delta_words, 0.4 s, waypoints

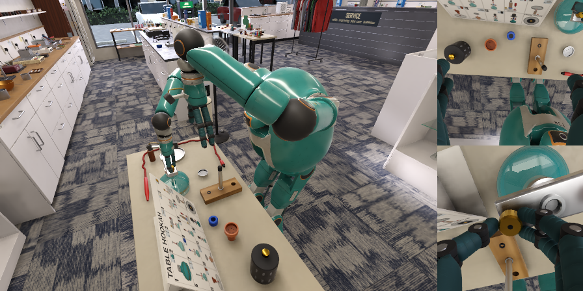R -242 622 719, -1 100 0, -14 0 99, 20, tips 0 -21 145, 12 16 146, -12 17 146. L -73 325 544, 0 100 0, -40 0 92, 126, tips 0 75 145, 12 -74 147, -12 -74 147. Base. Camera 818, -2 58 81, 100 4 0

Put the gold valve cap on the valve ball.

R right 3 down 2 away 1 ccw 42 open 18t500493500i500511500m500509500 L up 1 tipaway 0 B499500500
